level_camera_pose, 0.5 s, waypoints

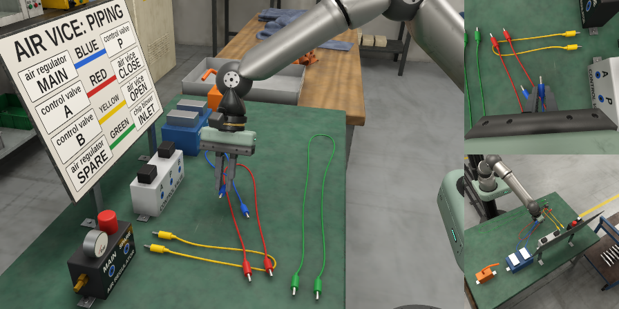R -15 494 714, -9 93 -36, -97 0 25, 12. Camera 567, 0 50 86, 100 -1 0
R496623429491593464403500525012

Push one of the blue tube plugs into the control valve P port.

R490621436469593479443500582000
